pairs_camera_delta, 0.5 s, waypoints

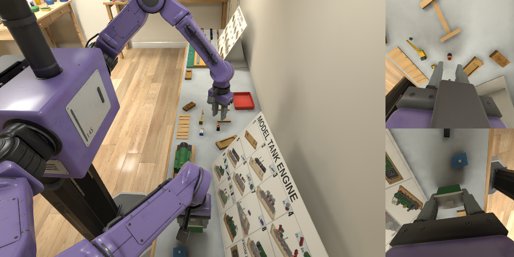R 1 272 629, 2 72 69, -100 -2 5, 58. L 116 -61 943, 3 73 69, 75 43 -50, 33. Base. Camera 701, -3 -72 -69

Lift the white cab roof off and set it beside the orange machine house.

R: position x=+1 y=+21 z=+21 rotation rx=-0.4 ry=+0.1 rz=-0.8 grip=-10 | L: position x=+0 y=+0 z=+1 | base forward=+0 left=+0 turn_left=+0.0
